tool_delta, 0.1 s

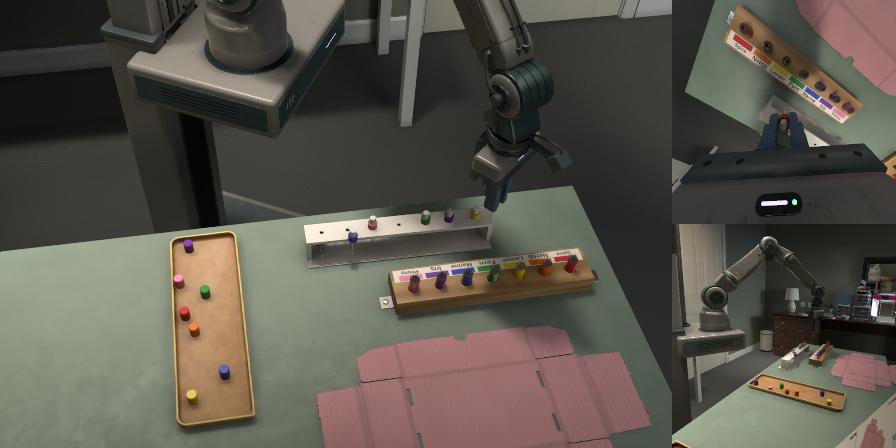R 256 939 860, 0 100 0, -66 0 -75, 15. Base. Camera 1091, 0 76 65, 100 0 0

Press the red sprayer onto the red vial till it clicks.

R531487500500500520485 B500500500
